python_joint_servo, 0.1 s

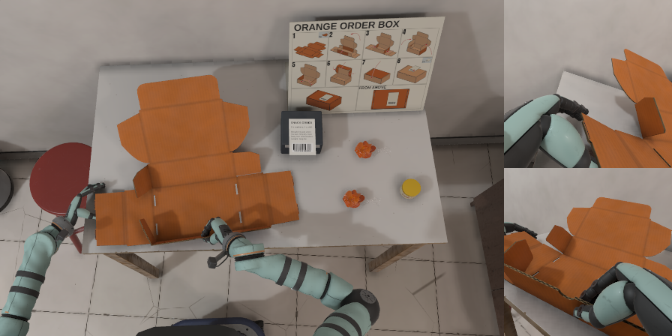R joints 34 45 -49 123 42 -62 95, 422 -41 55, -5 57 -82, 99 12 3, 0, tips 12 31 104, 17 39 104, 3 42 104. L joints 16 42 -15 83 123 -33 5, 539 258 23, 21 -90 -38, -98 -21 -4, 81, tips 13 10 103, 18 -89 104, 3 -90 105. Torso joints 228. Base. Camera 150 -192 1326, 34 1 -94, -3 -100 -3
right.servo_j([0.590, 0.788, -0.859, 2.152, 0.731, -1.080, 1.664])
right.gripper.move(0.000)
right.move_thumb(0.012, 0.031, 0.104)
right.move_index(0.017, 0.039, 0.104)
right.move_middle(0.003, 0.042, 0.104)
left.servo_j([0.272, 0.736, -0.253, 1.445, 2.138, -0.568, 0.093])
left.gripper.move(0.081)
left.move_thumb(0.013, 0.010, 0.103)
left.move_index(0.018, -0.089, 0.104)
left.move_middle(0.003, -0.090, 0.105)
torso.move(0.228)
base.move(0.000, 0.000, 0.000)

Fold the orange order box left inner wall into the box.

right.servo_j([0.592, 0.781, -0.869, 2.126, 0.732, -1.070, 1.651])
right.gripper.move(0.001)
right.move_thumb(0.018, 0.064, 0.087)
right.move_index(0.015, 0.021, 0.094)
right.move_middle(0.004, 0.033, 0.099)
left.servo_j([0.280, 0.736, -0.257, 1.437, 2.138, -0.569, 0.097])
